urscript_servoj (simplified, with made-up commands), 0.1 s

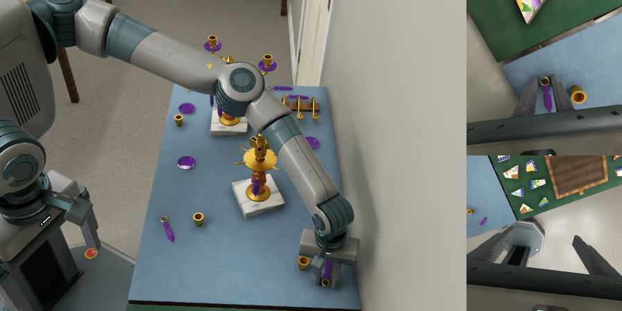R joints 109 47 -87 122 -70 97 -103, 478 -212 1179, 0 0 -100, 0 -100 0, 128. L joints 76 17 -110 43 95 -59 -49, 787 233 764, 9 1 -100, -97 -22 -9, 29. Torso joints 766. Base. Camera 893 -414 1821, -35 61 -71, 87 50 0
right: servoj([1.9094, 0.8166, -1.5225, 2.1375, -1.2172, 1.6912, -1.7929])
right: rq_move(0)
left: servoj([1.3278, 0.2969, -1.9264, 0.7491, 1.6660, -1.0351, -0.8613])
left: rq_move(197)
set_torso([0.766])
set_base([0.000, 0.000, 0.0000])

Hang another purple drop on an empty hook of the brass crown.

right: servoj([1.9092, 0.8163, -1.5227, 2.1365, -1.2172, 1.6913, -1.7934])
left: servoj([1.3255, 0.2965, -1.9259, 0.7454, 1.6668, -1.0351, -0.8648])
left: rq_move(203)
set_base([0.000, 0.000, -0.0004])
